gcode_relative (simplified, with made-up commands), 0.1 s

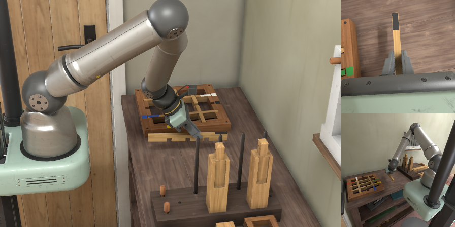R 482 145 75, 61 -6 -79, -10 -100 0, 12. Base. Camera 157 -1336 1041, 14 85 -51, 99 -15 1

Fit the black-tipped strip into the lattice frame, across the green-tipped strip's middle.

G91 G1 X2.6 Y27.5 Z0.2 A-0.1 B0.1 C0.8 S0.4
